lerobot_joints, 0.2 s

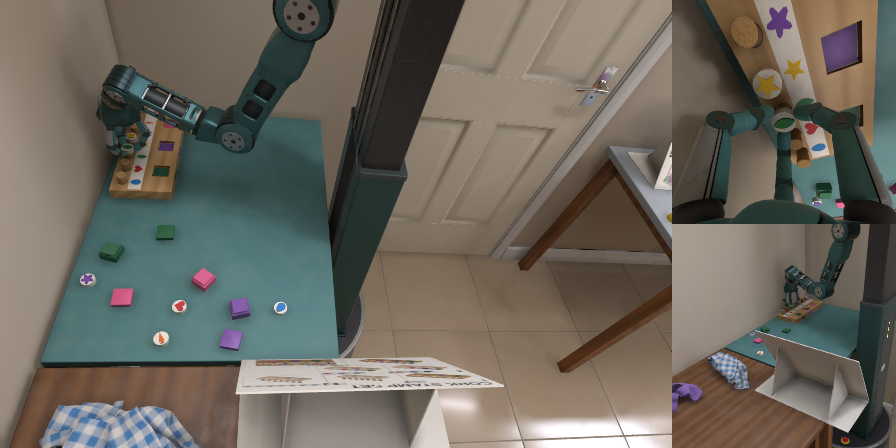R joints 11 15 94 -23 -77 -145, 503 -126 67, 0 0 -100, -68 74 0, 29, tips 0 -22 151, 19 11 152, -21 12 152. Torso joints 709. Base. Camera 129 788 919, -16 -62 -77, -99 5 16
{"j1.pos": 11.2, "j2.pos": 15.5, "j3.pos": 94.0, "j4.pos": -23.0, "j5.pos": -76.6, "j6.pos": -145.0, "grip.pos": 19, "thumb_x.pos": 0.0, "thumb_y.pos": -22.1, "thumb_z.pos": 151.4, "index_x.pos": 19.1, "index_y.pos": 11.0, "index_z.pos": 152.3, "middle_x.pos": -20.6, "middle_y.pos": 11.9, "middle_z.pos": 151.9, "t1.pos": 708.6, "forward.pos": 0.0, "left.pos": 0.0, "turn_left.pos": 0.0}

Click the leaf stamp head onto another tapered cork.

{"j1.pos": 9.0, "j2.pos": 15.3, "j3.pos": 98.4, "j4.pos": -23.9, "j5.pos": -81.3, "j6.pos": -144.9, "grip.pos": 35, "thumb_x.pos": 0.0, "thumb_y.pos": -36.1, "thumb_z.pos": 152.4, "index_x.pos": 31.1, "index_y.pos": 18.0, "index_z.pos": 152.3, "middle_x.pos": -31.6, "middle_y.pos": 17.9, "middle_z.pos": 151.9, "t1.pos": 708.8, "forward.pos": -0.1, "left.pos": 0.0, "turn_left.pos": 0.0}
